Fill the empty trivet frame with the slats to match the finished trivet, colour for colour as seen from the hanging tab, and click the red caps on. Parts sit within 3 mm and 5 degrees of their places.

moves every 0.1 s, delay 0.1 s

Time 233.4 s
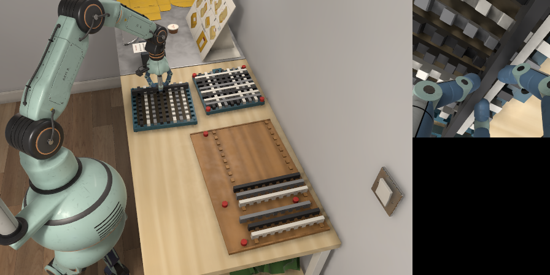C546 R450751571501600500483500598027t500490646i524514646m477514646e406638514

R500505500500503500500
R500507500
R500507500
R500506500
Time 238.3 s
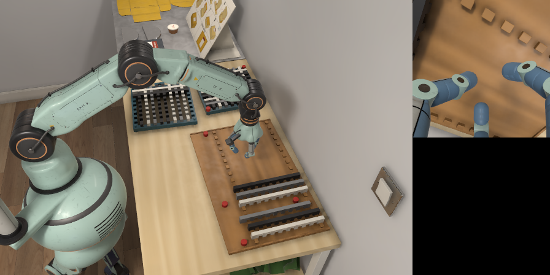C546 R532745471500600500478500597038t500486647i529516647m471517647e452649463

R533505462499499500500
R527508468499499500500
R518513478
R510514490
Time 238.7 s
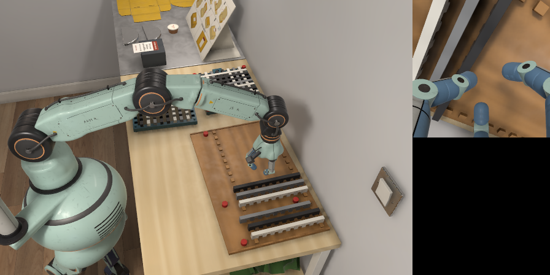C546 R546747454500600499476501597038t500486647i529516647m471517647e461666454

R504509497
hold
hold
hold
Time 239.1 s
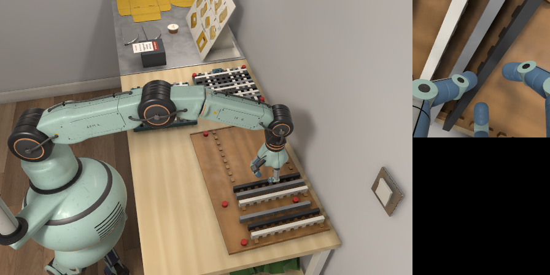C546 R548752451500600499476501597038t500486647i529516647m471517647e463671452

R499505500
R499509500
R499511501
R500510501
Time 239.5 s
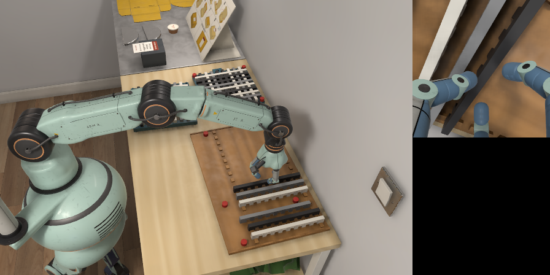C546 R548754451500600499476501597038t500486647i529516647m471517647e463672452

R500508500
R500505500
hold
R500501500
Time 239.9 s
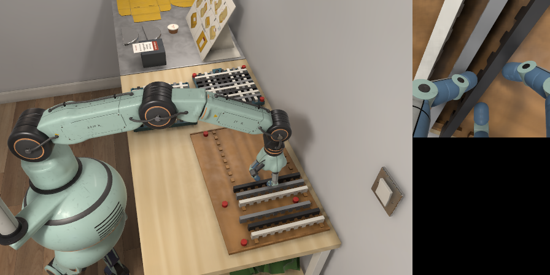C546 R548757452500600499476501597038t500486646i529516647m471517647e463673452

hold
hold
Rt500502501i499500500m502499500
Rt500505500i495498500m505497500
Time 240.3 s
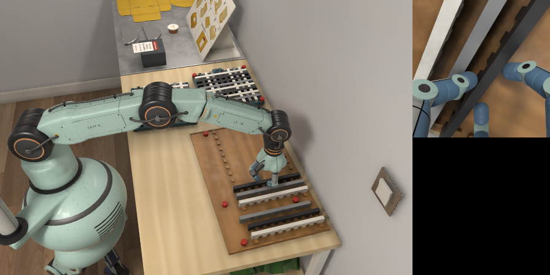C546 R548757452500600499476501597038t500487646i529516647m471517647e463673452

Rt500505500
Ri497498500
Rt500505499i497497499m503498499
Rt500507498i497496499m503497499
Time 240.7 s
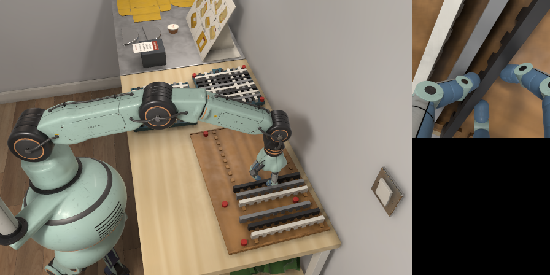C546 R548757452500600499476501597031t500490647i526516647m475515647e463673452

Rt500509497i496495499m504496499
Rt500509496i496494498m504495499
Rt500509494i495493497m504494498
Rt500509493m504493498
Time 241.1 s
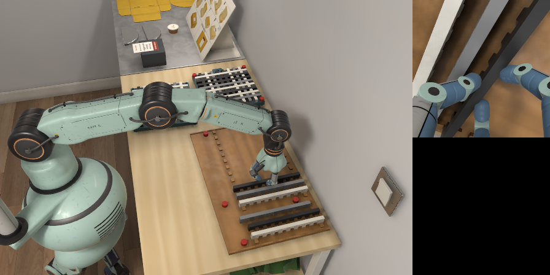C546 R548757452501600499476501597029t500492648i525515647m475515647e463673452

hold
hold
hold
R500489500
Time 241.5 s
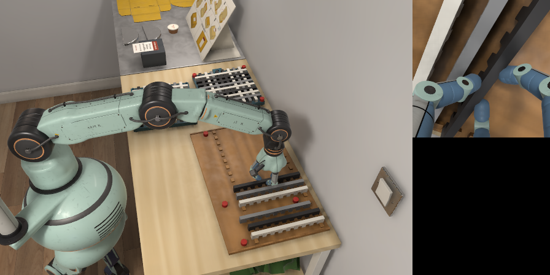C546 R548757452501600499476501597028t500491646i524515646m476515647e463673452

R499479501
R491475509
R483475519
R474481530500501500500
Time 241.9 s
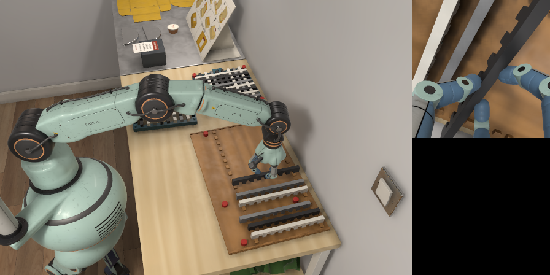C546 R546749454501600499476501597028t500491646i524515646m476515647e461667453

R467489537
R463495540
R463497540
R463499541500501500500
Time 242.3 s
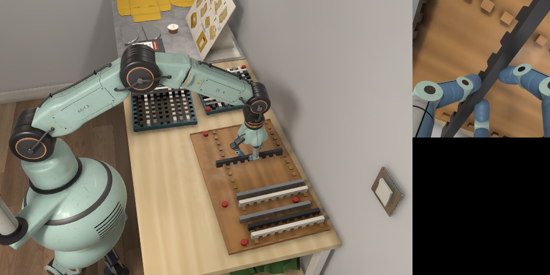C546 R530744473501600499477501597028t500491646i524515646m476515647e450646465

R465500540
R464500540500501501500
R463500541
R464499540501501501500
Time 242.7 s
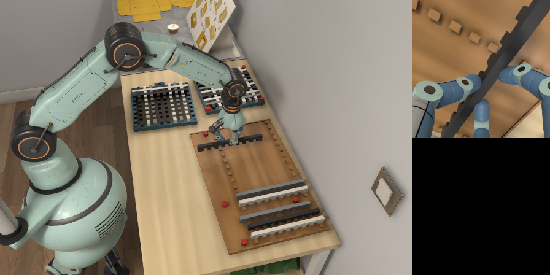C546 R516744489501600499478501598028t500491646i524515646m476515647e443639472

R465499540
R464500540
R463500540500501501500
R464500540
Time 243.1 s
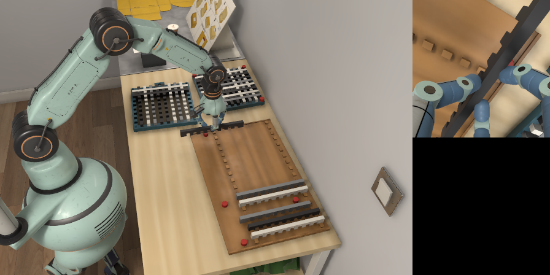C546 R501744506501600499479501598028t500491646i524515646m476515647e433633482

R464500541500501500500
R465500540
R465500540
R463500540501501501500
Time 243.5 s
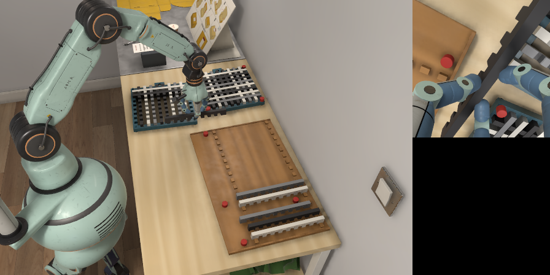C546 R486744525502600499481501598028t500491646i524515646m476515647e424630490

R464499540
R464500540
R464501540
R465501540500501500500
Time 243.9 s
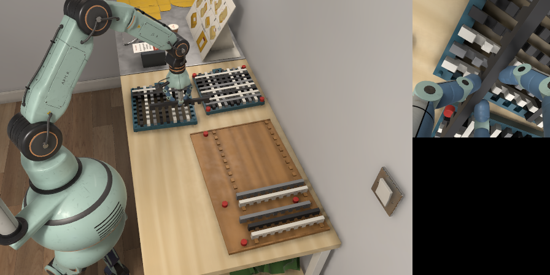C546 R470744543501600500481501598028t500491646i524515646m476515647e415630499

R465502539
R467504537501501501500
R471506532
R480512523
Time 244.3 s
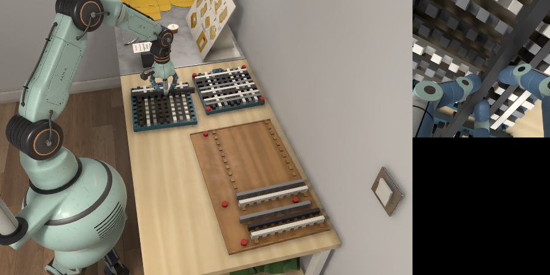C546 R454746561501600500483500599028t500491646i524515646m476515647e407633509

R490516511
R497511504
R500503501500500500500
hold
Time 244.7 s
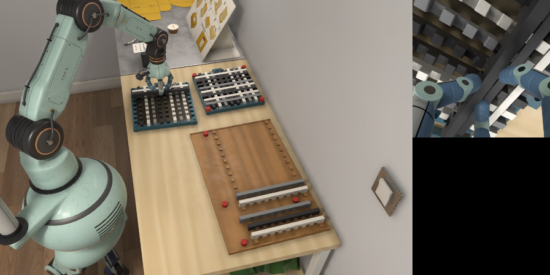C546 R451751564501600500483500599028t500491646i524515646m476515647e406635511

hold
R500501499503501500500
R500502499505502500500
R500504499504502500500
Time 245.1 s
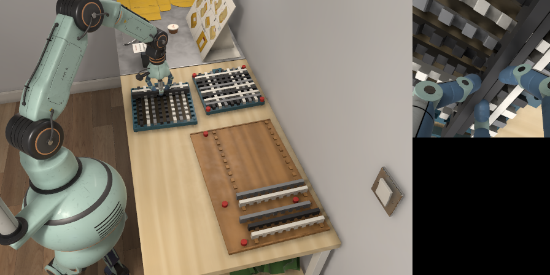C546 R451751564501600503484498599028t500491646i524515646m476515647e406635511

R500507500
R500508500
R500506500
R500505500
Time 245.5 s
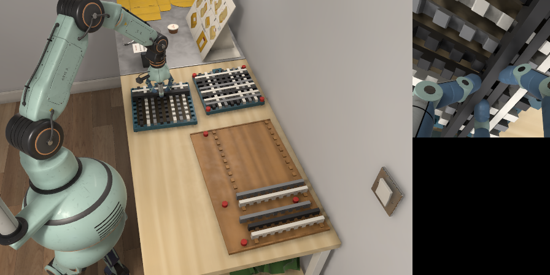C546 R451754564501600505485495599028t500491646i524515646m476515647e407635511

R500505500
R500503500
hold
hold
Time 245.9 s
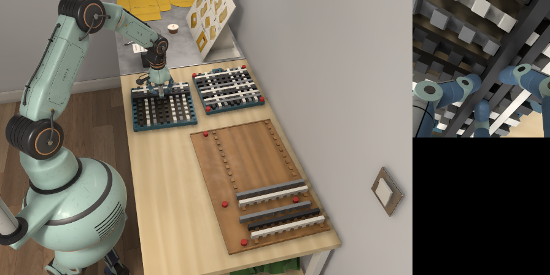C546 R451755564501600505485495599028t500491646i524515646m476515647e407636512

Rt500495500i506503500m496503500
Rt500492500i510506500m493504500
Rt500490499i512507499m490505500
Rt500495500i507505500m494503500
Rt500502500
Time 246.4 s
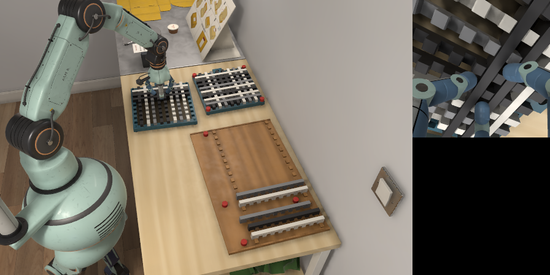C546 R451755564501600505485495599042t500483645i531519645m471518646e407636512

Rt500505500i501501502m498500501
Rt500505500i499499503m500498502
Ri496497503m502497502
Ri495496503m504496502
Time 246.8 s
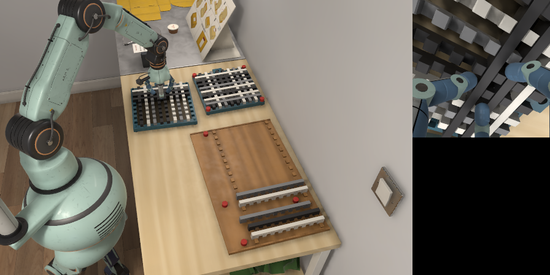C546 R451755564501600505485495599039t500487645i530518647m471518647e407636511

Ri495496501m504495501
Ri497498499m503497500
Ri501500498m501499499
Ri503502498m498503497
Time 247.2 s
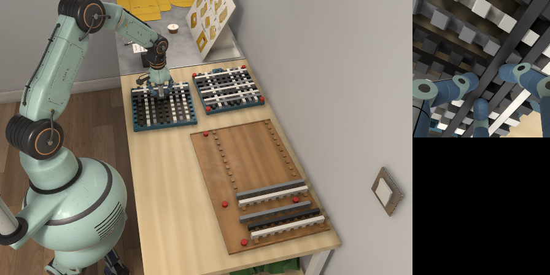C546 R451755564501600505485495599031t500488645i525515648m475514648e407636512

R500499500i503503499m494506497
R501490500m496504498
R503480498t500499501i502501500m497501500
R513477489500499500500m499499501
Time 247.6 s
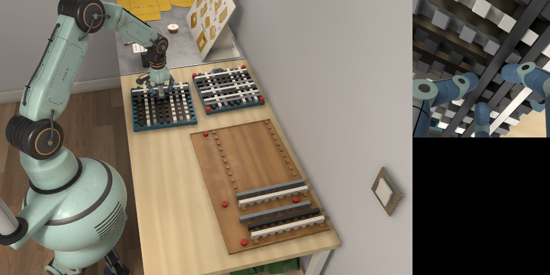C546 R452754564501600505485495599036t500488645i528517646m472518645e407635511

R526480479
R536485472499499500500
R540490468
R542495466499499500500
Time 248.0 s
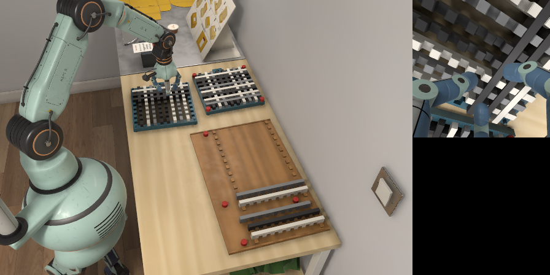C546 R461745556501600505484496599038t500487646i529517646m471517646e410631505

R542497466499498499500
R542499467499498499500
R541500467499499500500
R541500467499499500500
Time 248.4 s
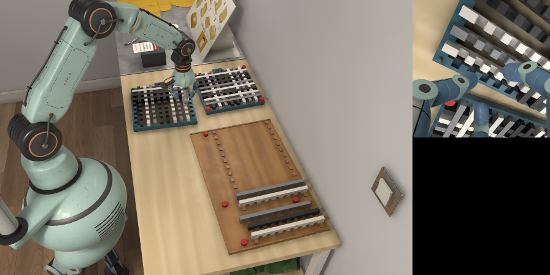C546 R479743541501600504482497598038t500487646i529517646m471517646e420632498

R542500466499499499500
R541500467499499499500
R541500467499499500500
R542501467499499500500
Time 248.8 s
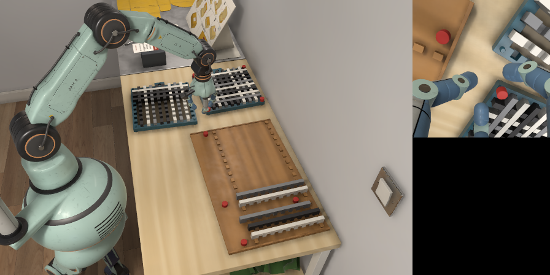C546 R499743524501600502480498598038t500487646i529517646m471517646e433637489

R542501467499498499500
R542500467
R542500467499499499500
R542500467498499499500
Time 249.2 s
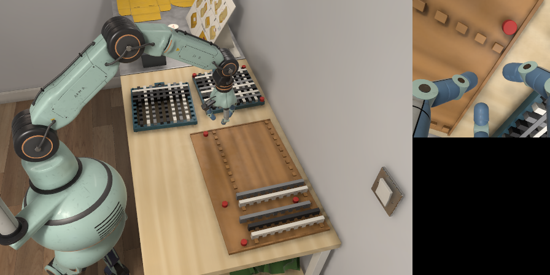C546 R517743509501600501478499598038t500487646i529517646m471517646e443645482

R540500468499499500500
R533500473499499500500
R527500478
R515500488
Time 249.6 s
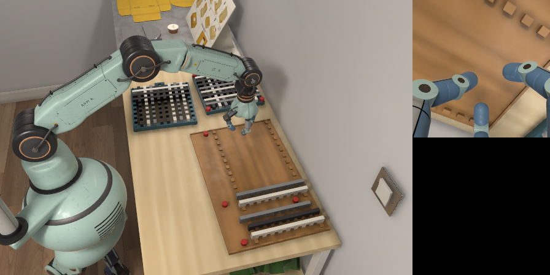C546 R531743497500600500477500597038t500487646i529517646m471517646e451653477

R506501496
hold
hold
hold
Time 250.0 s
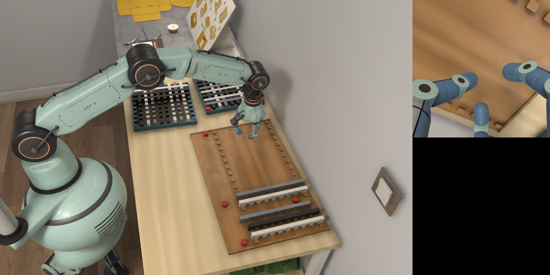C546 R535743494501600499476501597038t500487646i529517646m471517646e453657475

B497503500
B491509500
B483516500
B476522500
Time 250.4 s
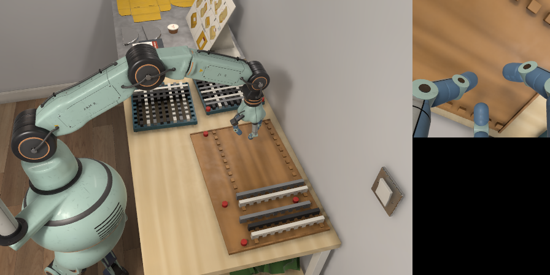C546 R535744493501600499476501597038t500487646i529517646m471517646e454657473

B472527500
R500500499 B468531500
B465533500
B464534500
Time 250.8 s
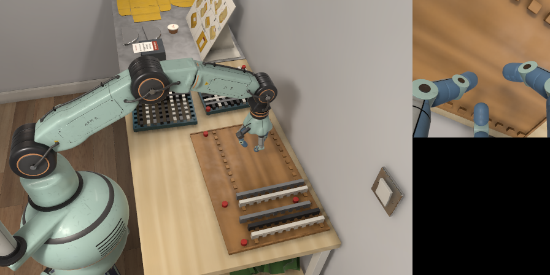C546 R540743474501600499476501597038t500487646i529517646m471517646e459657452

B465533500
B467532500
B470529500
B475524500
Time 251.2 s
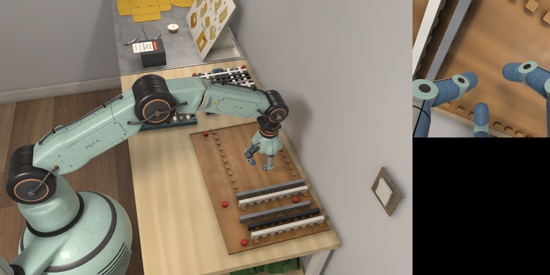C546 R544744456501600499476501597038t500487646i529517646m471517646e463657437

B482518499
B488511500
B495505500
hold
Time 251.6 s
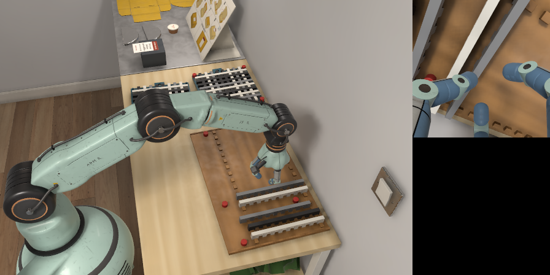C546 R547743443501600499477501597038t500487646i529517646m471517646e465657424

hold
hold
hold
hold
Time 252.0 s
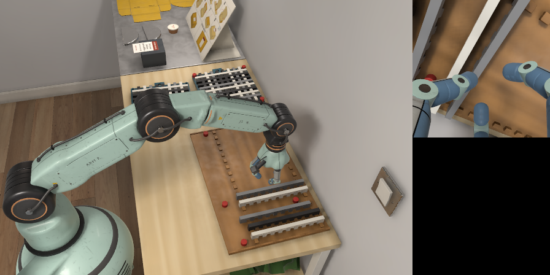C546 R547743444501600499477501597038t500487646i529517646m471517646e465657424

hold
hold
R504507503
R507514504501500500500
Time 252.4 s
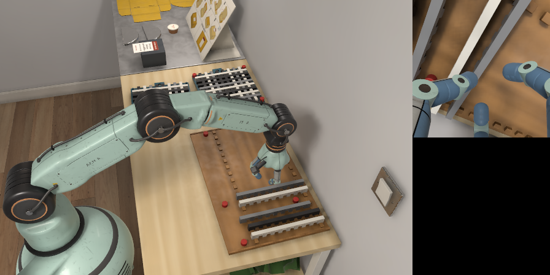C546 R548744444501600499477501597038t500487646i529517646m471517646e466658425

R505518503
R502518501
R500512501
hold
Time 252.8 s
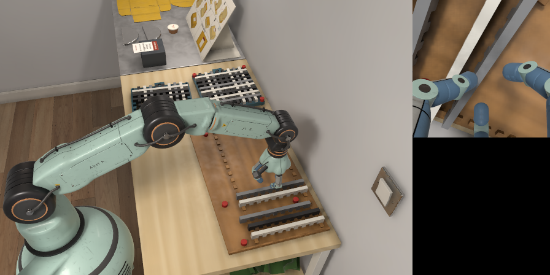C546 R549751445501600500477500597038t500487646i529517646m471517646e468663425

R500500500
hold
R501501499
R502505499
R503510499
R503511499
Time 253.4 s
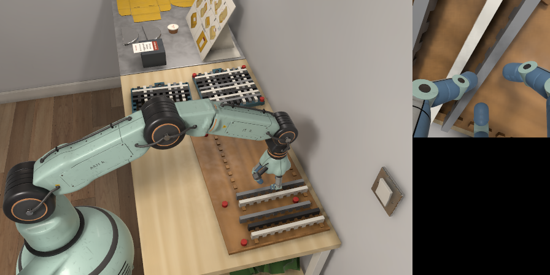C546 R549752444501600500477500597038t500487646i529517646m471517646e468664425

R501510499
R500508500
R500505501
hold
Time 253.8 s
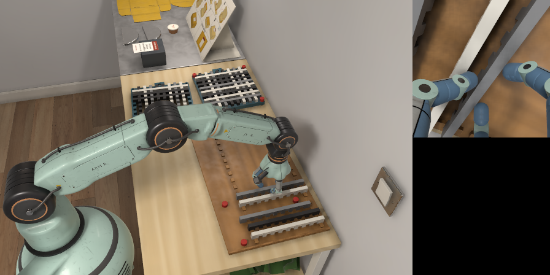C546 R550757444501600500477500597038t500487646i529517646m471517646e469666425

hold
hold
Rt500505500i496497500m505497500
hold
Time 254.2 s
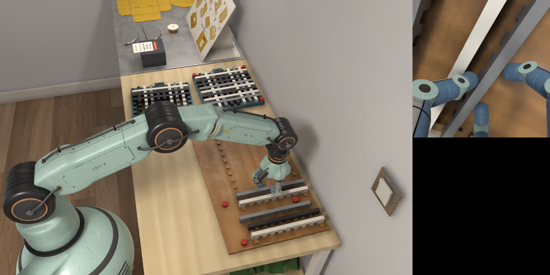C546 R550757444501600500477500597038t500487646i529517646m471517646e469667425

hold
Rt500504500i497498500m503498500
Rt500506499i495497500m504497500
Rt500507498i494496500m505496500
